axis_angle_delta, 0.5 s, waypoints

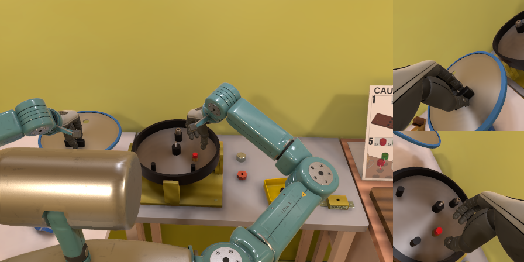R 591 -256 141, 0 0 -100, 94 34 0, 39, tips 15 20 124, 24 74 125, 6 75 126. L 593 90 174, 13 -3 -99, -97 18 -14, 8, tips 15 -37 125, 21 -60 127, 4 -60 126. Base. Camera -269 -150 861, 78 -9 -62, -12 -99 -1

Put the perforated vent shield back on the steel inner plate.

right position: 0.5 -1.2 0.2; rotation: 0.86 -0.43 0.27 0.3; gripper: 4.6; thumb: 0.0 -0.5 0.0; index: 0.0 0.5 0.0; middle: 0.0 0.5 0.0
left position: 0.0 0.0 0.1; rotation: -0.06 0.97 0.22 0.1; gripper: 0.0; thumb: 0.0 -2.6 -1.1; index: -0.1 1.2 -0.4; middle: 0.1 1.5 -0.7
base: 0.0 0.0 0.0
